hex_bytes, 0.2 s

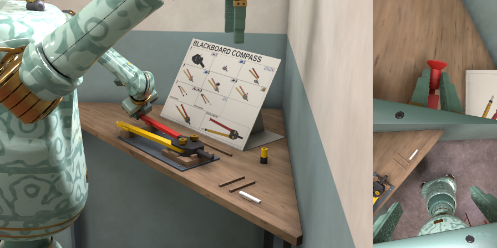R 100 217 1172, 0 100 0, 8 0 -100, 110. L -155 616 1811, -8 71 70, 75 -42 51, 17. Base. Camera 662, 0 34 94, 100 0 0

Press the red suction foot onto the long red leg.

8008008008008008000007ED7FA7EA800800800ECE800800800
